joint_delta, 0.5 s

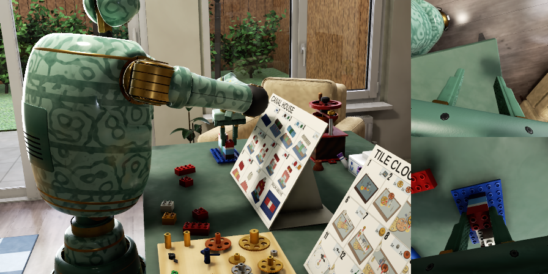R joints 84 14 -83 81 -138 100 -24, 542 -9 74, 6 11 -99, -87 49 0, 31. L joints 83 71 -75 123 120 -111 30, 418 323 131, -1 1 -100, 84 54 0, 48. Torso joints 255. Base. Camera -540 -1223 560, 60 75 -27, 77 -63 -4

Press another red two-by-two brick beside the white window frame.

R494501500501495491504522 B500500500
